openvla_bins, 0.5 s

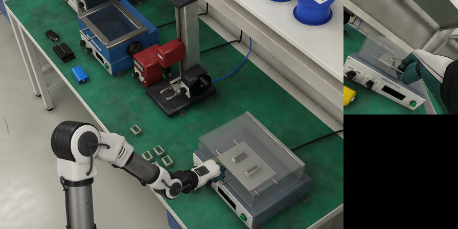R 148 211 1913, 42 40 81, 72 -70 -3, 0, tips 16 45 122, 23 54 124, 6 53 122, -10 40 60. Camera 1701, -7 -67 -74

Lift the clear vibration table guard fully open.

127 81 81 127 128 129 0 127 123 131 128 130 129 128 129 129 128 129 125
